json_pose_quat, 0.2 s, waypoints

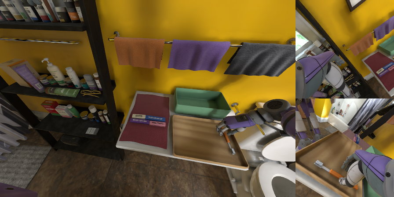R 485 -358 30, 0 0 -100, 0 100 0, 27, tips 15 27 124, 24 69 126, 6 69 125, -10 40 66. L 390 322 538, 0 0 -100, -100 0 0, 96, tips 15 12 123, 21 -106 124, 4 -106 125, -13 -107 122. Base. Head 9 45. Camera 174 13 533, 70 11 -70, 16 -99 0
{"right": {"position": [0.485, -0.358, 0.030], "rotation": [0.000, -0.002, 1.000, -0.002], "gripper": 0.027, "thumb": [0.015, 0.027, 0.124], "index": [0.024, 0.069, 0.126], "middle": [0.006, 0.069, 0.125], "ring": [-0.010, 0.040, 0.066]}, "left": {"position": [0.390, 0.322, 0.538], "rotation": [0.000, 0.707, -0.707, 0.000], "gripper": 0.096, "thumb": [0.015, 0.012, 0.123], "index": [0.021, -0.106, 0.124], "middle": [0.004, -0.106, 0.125], "ring": [-0.013, -0.107, 0.122]}, "base": [0.000, 0.000, 0.000], "head": [0.161, 0.779]}

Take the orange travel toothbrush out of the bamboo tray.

{"right": {"position": [0.484, -0.361, 0.028], "gripper": 0.029, "thumb": [0.015, 0.024, 0.124], "index": [0.024, 0.069, 0.125], "middle": [0.006, 0.070, 0.126], "ring": [-0.010, 0.040, 0.065]}, "base": [0.000, 0.000, -0.001], "head": [0.163, 0.779]}
